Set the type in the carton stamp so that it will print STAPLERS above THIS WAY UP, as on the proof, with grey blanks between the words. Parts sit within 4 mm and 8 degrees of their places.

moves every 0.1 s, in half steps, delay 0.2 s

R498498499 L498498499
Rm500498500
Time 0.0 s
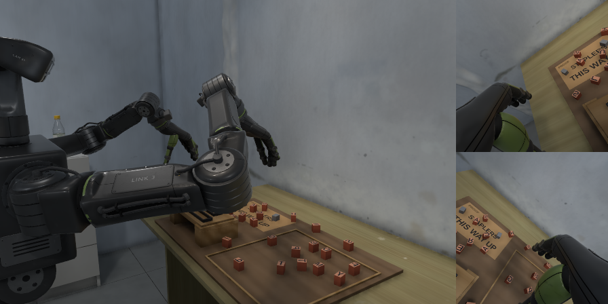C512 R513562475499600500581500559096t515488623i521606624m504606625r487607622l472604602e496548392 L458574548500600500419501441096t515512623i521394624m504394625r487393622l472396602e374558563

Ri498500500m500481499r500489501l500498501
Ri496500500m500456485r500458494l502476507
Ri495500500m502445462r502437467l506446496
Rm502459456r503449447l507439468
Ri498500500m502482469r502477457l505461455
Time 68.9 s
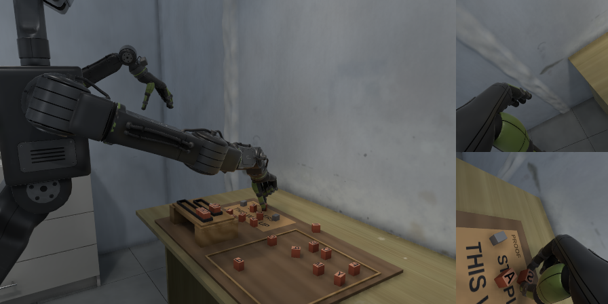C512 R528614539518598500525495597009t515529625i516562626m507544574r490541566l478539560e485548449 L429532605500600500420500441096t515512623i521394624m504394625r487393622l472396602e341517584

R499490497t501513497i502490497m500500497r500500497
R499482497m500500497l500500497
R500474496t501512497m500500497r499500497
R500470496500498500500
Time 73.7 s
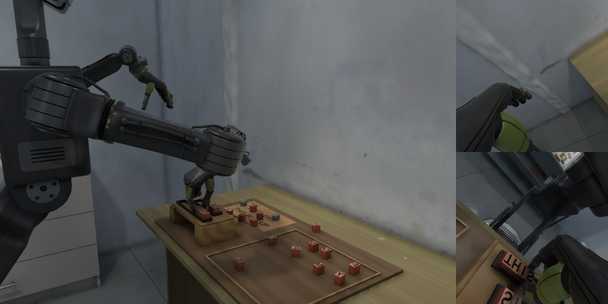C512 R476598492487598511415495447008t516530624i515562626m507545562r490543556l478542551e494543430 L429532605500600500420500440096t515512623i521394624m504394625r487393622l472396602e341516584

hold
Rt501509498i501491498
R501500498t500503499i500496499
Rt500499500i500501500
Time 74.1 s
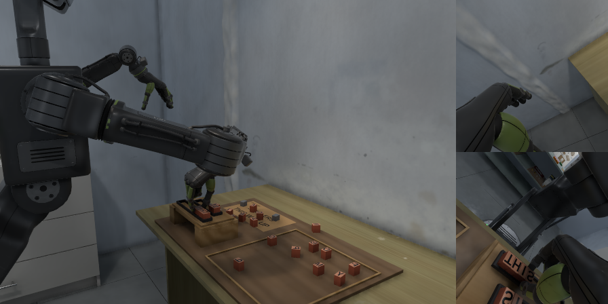C512 R476598492486598511415494447008t516530624i515562626m507545562r490543556l478542551e494543430 L429532605500600500420500441096t515512623i521394624m504394625r487393622l472396602e341516584

Rt500497500i500503500
R499500497t500495500i500504500
R499500497t500493500i500507499m500500502r500499504l500499501
Rt500497500i500505499m500498507l501498505
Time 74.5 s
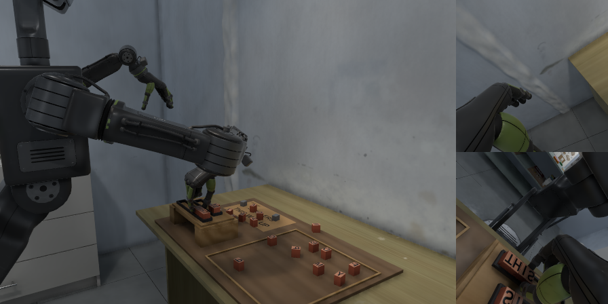C512 R476598492486598511415494447013t515527624i515565626m507545562r490543556l478542551e494543431 L429532605500600500420500441096t515512623i521394624m504394625r487393622l472396602e341516584

Ri500502500m499500507r500497504l500498504
Rm499500506r500499505l501498506
R499496497i500499500m500500502r500499505
R499494497m500500502r500500504l501500504
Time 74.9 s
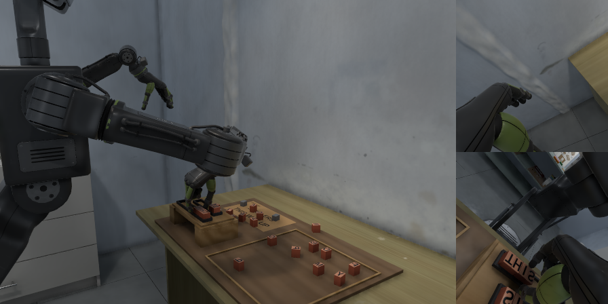C512 R476598492486598511415494447018t515524624i515570626m506545569r490540561l478539556e494544430 L429532605500600500420500441096t515512623i521394624m504394625r487393622l472396602e341516584

R499488497m500500502
R499482497m500500502r500500501
R499480497m500500502r500500501
R501478498t500498500i500502500m500500502
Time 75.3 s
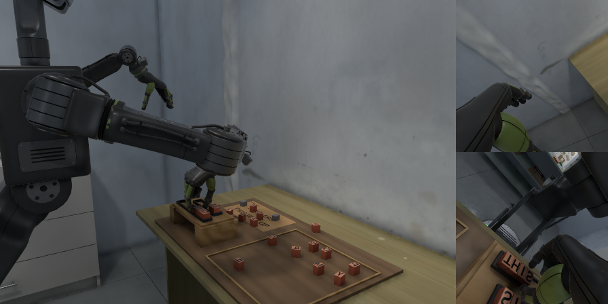C512 R476597492486598511415494447017t515524624i515569625m506544571r490540565l479539559e494543430 L429532605500600500420500441096t515512623i521394624m504394625r487393622l472396602e341516584

R504482500500506500500
R509486504500514500500m500500502
R519492507500528500500
R528494511498542499500
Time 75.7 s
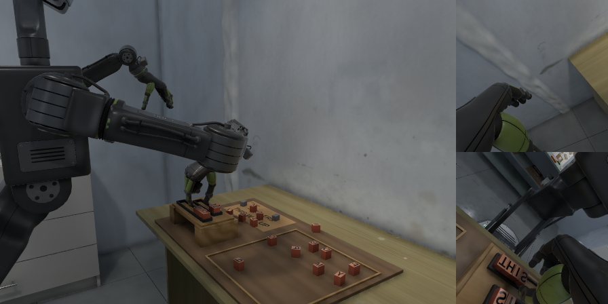C512 R477593492487598511413494452020t515522624i515571625m506544574r490540566l479539560e494541430 L429532605500600500420500441096t515512623i521394624m504394625r487393622l472396602e341516584

R540498513496558499500e505496474
R551502519496572499500e507496471
R554504522497578501500e504502467
R554508522497580501500e502506467
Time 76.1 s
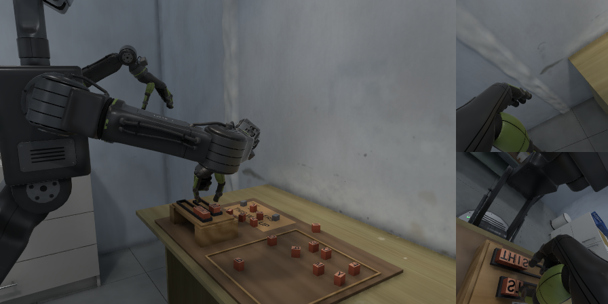C512 R484592495492599513401494484020t515522624i515572625m506544574r490540566l479539560e495541426 L429532605500600500420500440096t515512623i521394624m504394625r487393622l472396602e341516584

R556510521497580501500
R555512523497578501500
R555514523497578501500
R555516523499578502500
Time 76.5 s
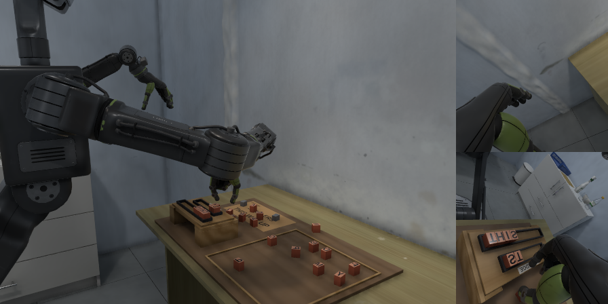C512 R497595501499599511410494543020t515522624i515572625m506544574r490540566l479539560e496542419 L429532605500600500420500441096t515512623i521394624m504394625r487393622l472396602e341516584

R555518523499578502500e500502478
R554518522499578504500e501496485
R554518522500578504500
R555520523501578503500
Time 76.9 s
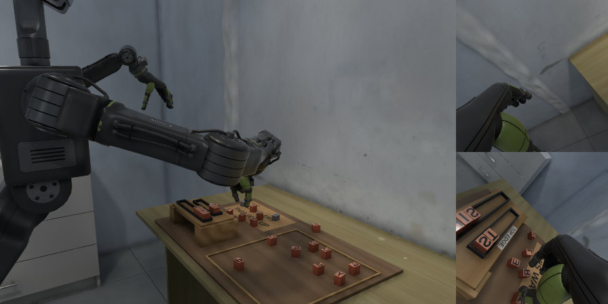C512 R510599506503600508450495587020t515522624i515572625m506544575r490540566l479539560e495543414 L429532605500600500420500440096t515512623i521394624m504394625r487393622l472396602e340517584

R555520523501578503500
R555516525500578504500
R553516524500578504500
R552516526501576503500
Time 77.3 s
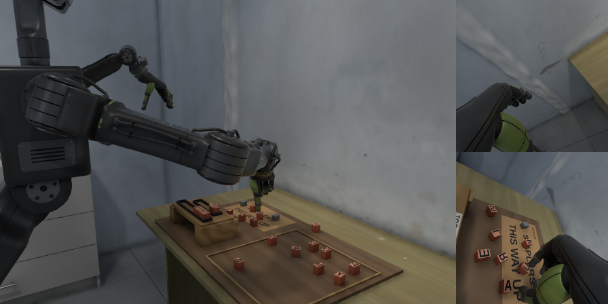C512 R524605511503600504515495599020t515522624i515572625m506544575r490540566l479539560e496543415 L429532605500600500420500441096t515512623i521394624m504394625r487393622l472396602e340516584

R545514521504566501500
R537514516502554501500
R526510510500538500500
R515506506500524500500e495502524
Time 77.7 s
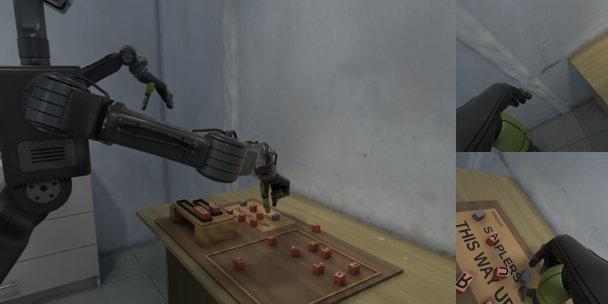C512 R533608516503600504557495582020t515522624i515572625m506544575r490540566l479539560e495544422 L429532605500600500420500440096t515512623i521394624m504394625r487393622l472396602e340516584

R506504500e500498513
hold
hold
hold
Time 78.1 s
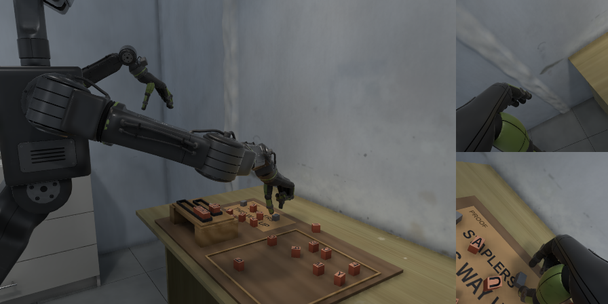C512 R536610517503600503569495572020t515522624i515572625m506544575r490540566l479539560e494545427 L429532605500600500420500441096t515512623i521394624m504394625r487393622l472396602e341517584

R498510499500502500500
R496522500502504501500
R496522499
R499516497t500506500i500495500
R501510498
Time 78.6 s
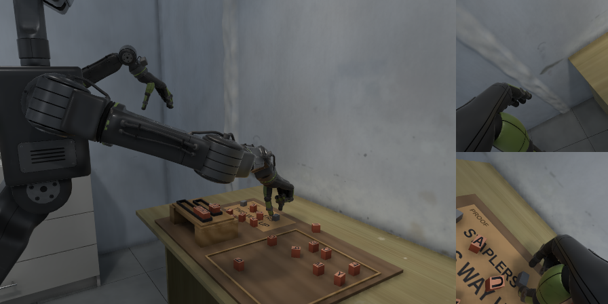C512 R536612517503600503570495572020t515522624i515572625m506544575r490540566l479539560e493547427 L429532605500600500420500441096t515512623i521394624m504394625r487393622l472396602e341517584

R499508497i500495500
Rt500505500i500495500
Rt500504500i500495500
Rt500504500i500495500
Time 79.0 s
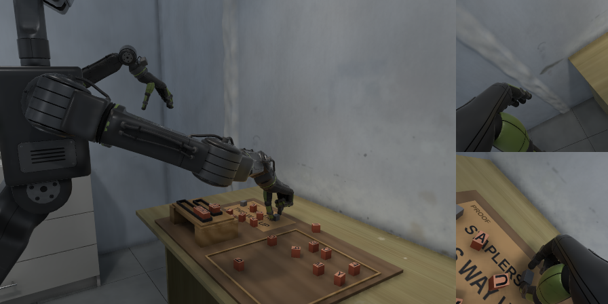C512 R536615517503600504570495571013t515528624i515567625m506544575r490540566l479539560e492548428 L429532605500600500420500441096t515512623i521394624m504394625r487393622l472396602e341517584

Rt500502499i500497499
Rt500506498i500493498m500500498r500500498l500500499
Rt501510497i502490497m500500497r500500497l500500497
Rm500500497l501500497
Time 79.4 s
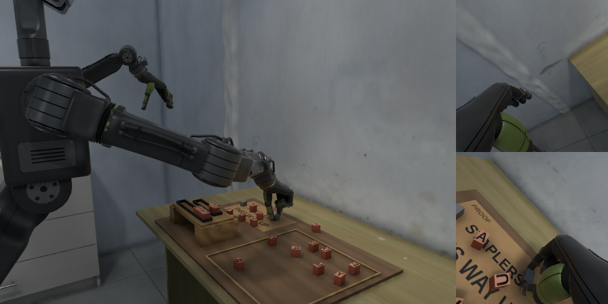C512 R536615517503600504570495571009t515530625i515564626m506544575r490540566l479539560e492549428 L429532605500600500420500441096t515512623i521394624m504394625r487393622l472396602e341517584

R499490497t501511497i502490497m500500497r500500497
R499482497m500500497r500500497l501501498
R500474496m500500497l500500498
R497468497m500500497r500500497l500500498
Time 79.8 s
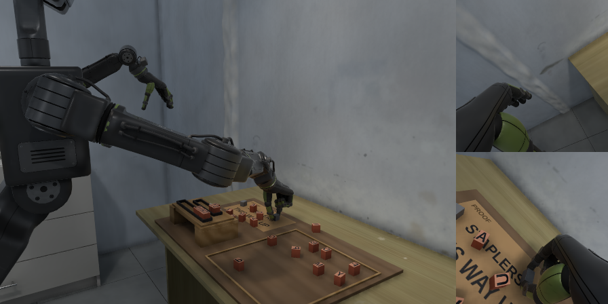C512 R536614517503600504570495571008t515531624i516563625m506544571r490540562l479539557e493548428 L429532605500600500420500441096t515512623i521394624m504394625r487393622l472396602e341517584

R491464495m500500497l500500498
R480462490498502499500m500500497r500501497l500501498
R461462485497504501500
R444460479496506505500m500500497r500501498l500501498e510482474
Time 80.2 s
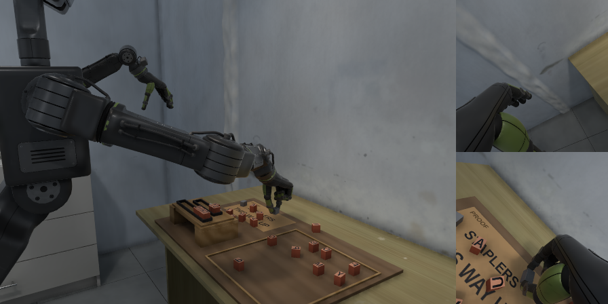C512 R535609517503600504570495571008t515531624i516563625m507544567r490540560l479540554e494546426 L429532605500600500420500441096t515512623i521394624m504394625r487393622l472396602e341517584

R423458473495510507500e509482471
R406460467495512507500e506488472
R400464465493512506500m500501499r500501499l500501499
R398466464493510508500
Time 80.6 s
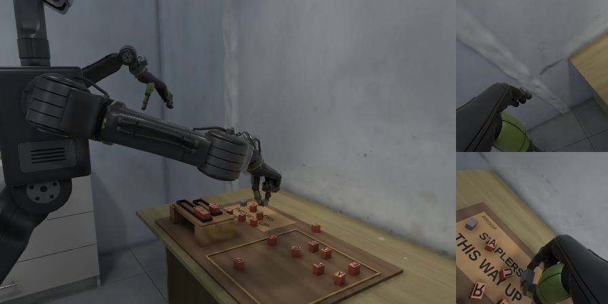C512 R523600513501600501574498568008t515531624i516563625m507544564r490541557l478541552e496543420 L429532605500600500420500441096t515512623i521394624m504394625r487393622l472396602e341517584

R398470464495510509500
R399476462495512509500r499502499
R400484465493512508500e499504508
R404490466493512508500e497504518
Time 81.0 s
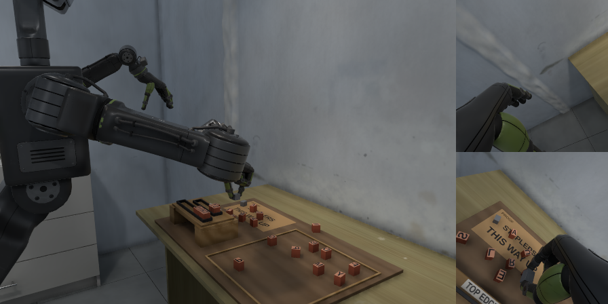C512 R501592506497600498579503561008t515531624i516563625m507545563r490542556l478542551e496542415 L429532605500600500420500441096t515512623i521394624m504394625r487393622l472396602e341517584

R417496471495510507500e495510519
R432500477495508507500
R453504482
R472506489497502503500
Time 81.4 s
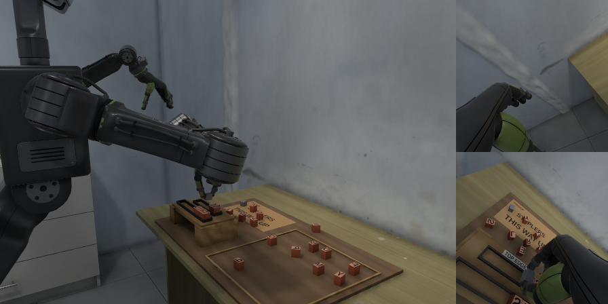C512 R479590499492600495584510553008t515531624i516563625m507545563r490543556l478542551e495545418 L429532605500600500420500441096t515512623i521394624m504394625r487393622l472396602e341517584

R488510493
R495510496
R499506497
hold
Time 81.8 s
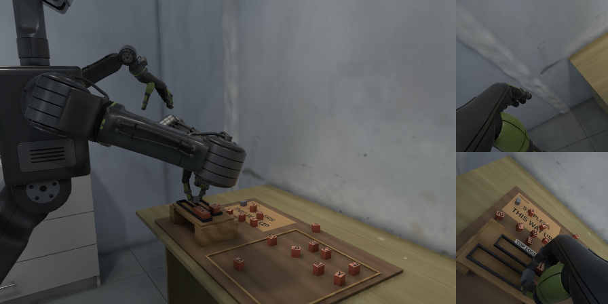C512 R474591497490599493585512551008t515531624i516563625m507545563r490543556l478542551e494546419 L429532605500600500420500441096t515512623i521394624m504394625r487393622l472396602e341517584

hold
R499510497502502501500
R500520496503504499500
R500520496
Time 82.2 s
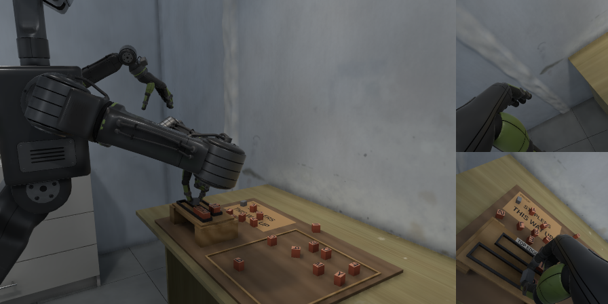C512 R474592497490599493585512551008t515531624i516563625m507545563r490543556l478542551e494547419 L429532605500600500420500441096t515512623i521394624m504394625r487393622l472396602e341517584

R499516497
R501510498
R501506498
R503502499501500498500
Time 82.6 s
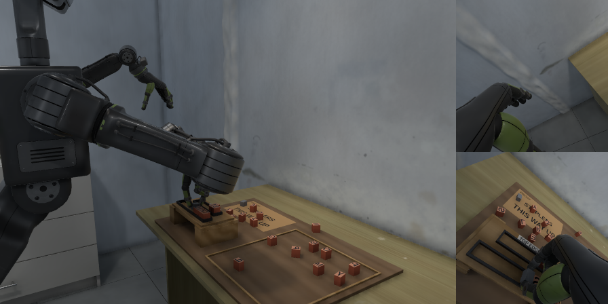C512 R474597497490599494586511550008t515531624i516563625m507545563r490543556l478542551e493550418 L429532605500600500420500441096t515512623i521394624m504394625r487393622l472396602e341517584

R503500499503500497500t502510497i501491497
R501502496505500491500
R498502493509500486500
R496502492511500483500e498506495
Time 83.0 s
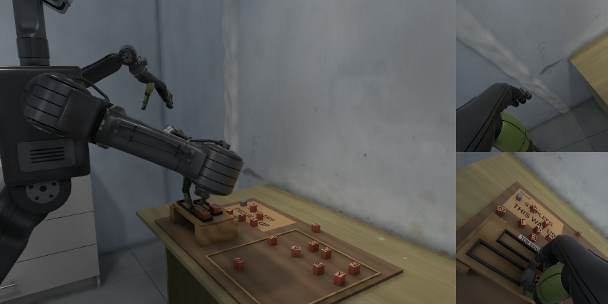C512 R474598497491599495586510550008t516530624i516562625m507545563r490543556l478542551e493550418 L429532605500600500420500441096t515512623i521394624m504394625r487393622l472396602e341517584

R495502490511500483500
R496500492509500488500
R498500495
hold
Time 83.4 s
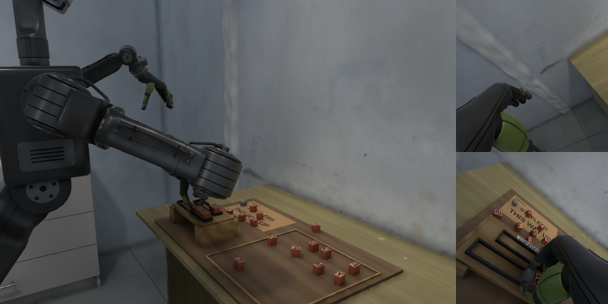C512 R474598496503600502586496550008t516530624i516562625m507545563r490543556l478542551e492551417 L429532605500600500420500441096t515512623i521394624m504394625r487393622l472396602e341516584

hold
R499502497t500505499i500495499
R499504497t500499500i500499500
Rt500498500i500502500
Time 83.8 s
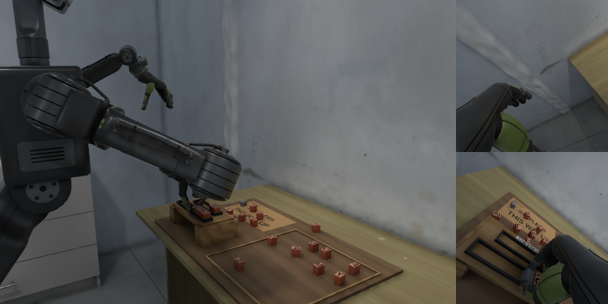C512 R474598496505600504586494550008t517531624i516563625m507545563r490543556l478542551e492552416 L429532605500600500420500441096t515512623i521394624m504394625r487393622l472396602e341516584

R501500498t500495500i500504500
R501490498
R499480497i500502500
R499472497i500501500m500499503r500499502l500499501
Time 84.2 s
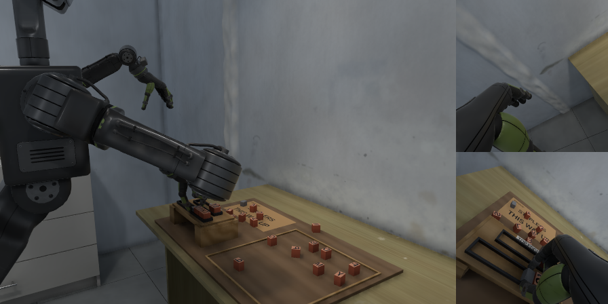C512 R474599496505600504586494550011t517529624i515565625m507545563r490543556l478542551e492552416 L429532605500600500420500441096t515512623i521394624m504394625r487393622l472396602e341517584

R501472498t499497500i500503500m500499507r501496504l501498505
R510478497498502499500m500498507r500499505l500499503
R524484498500504500500t499497501i500503500m500499507r500499503l501498505e507482498
R546490498500508500500r500501504l501499504e510480485
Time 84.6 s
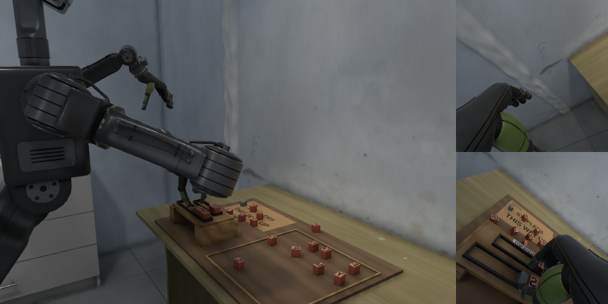C512 R475594496505600504586494550017t516525624i515569625m507544568r490541559l478540554e493550417 L429532605500600500420500441096t515512623i521394624m504394625r487393622l472396602e341516584

R568496496500510500500e507484477
R593502496500514500500m500501502r500501503e506484472
R612508497500518500500r500500502l500500502e505486474
R621512496500520500500e504486482
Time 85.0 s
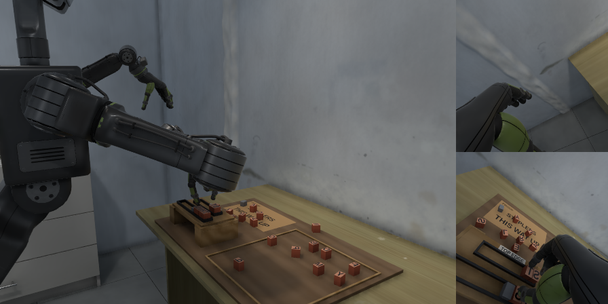C512 R484592496505600503589494546020t515522625i515571625m507543573r490541563l479539558e494547414 L429532605500600500420500440096t515512623i521394624m504394625r487393622l472396602e341516584

R621516496502520501500r500499501e504490491
R623518497503520499500r500499501e502494501
R620520498501520498500e501498509
R620522498501520498500e501500526
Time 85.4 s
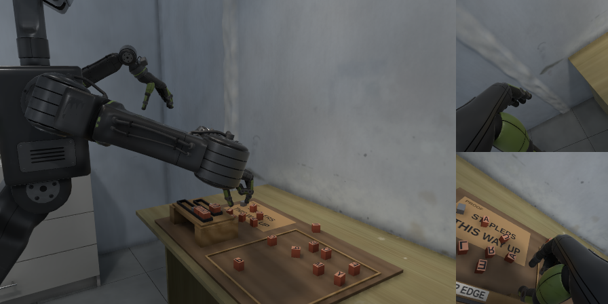C512 R513596495504600502595495531020t515522625i515571625m507544574r490541565l478539560e495543410 L429532605500600500420500441096t515512623i521394624m504394625r487393622l472396602e341517584

R623524497501520498500e500502534
R620524498501518498500e498502544
R618522497501518498500e497500554
R601520497501516498500
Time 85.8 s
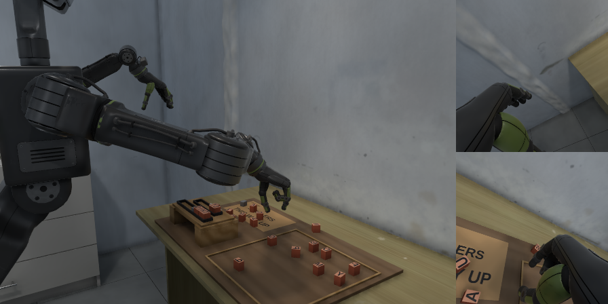C512 R536601495505600500598495518020t515522625i515571625m507544574r490540566l478539560e496543414 L429532605500600500420500441096t515512623i521394624m504394625r487393622l472396602e341517584

R579518500501514498500
R551516500501510498500
R530512500
R513506499501502498500
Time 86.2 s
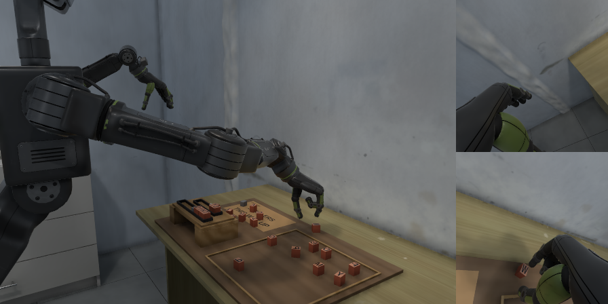C512 R560607494504600500600496505020t515522625i515571625m507544574r490540566l478539560e494544428 L429532605500600500420500440096t515512623i521394624m504394625r487393622l472396602e340517584

hold
hold
hold
R496506499
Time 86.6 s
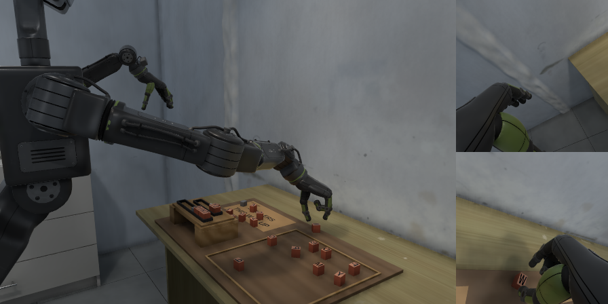C512 R563608494505600500600495503020t515522625i515571625m507544574r490540566l478539560e494544430 L429532605500600500420500440096t515512623i521394624m504394625r487393622l472396602e340517584

R496514500500498500500
R496520500
R499524497t500506500i500495500
R499518497503500499500
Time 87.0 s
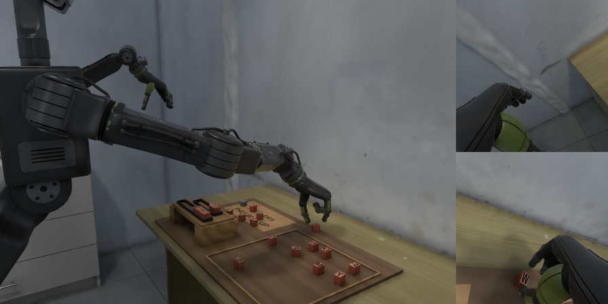C512 R562611494505600500600495504020t515522625i515571625m507544574r490540566l478539560e493545431 L429532605500600500420500441096t515512623i521394624m504394625r487393622l472396602e340517584

R498508499t500506500i500495500
R499502497t500506500i500495500
R499500497i500495500
Rt499506500i500495500
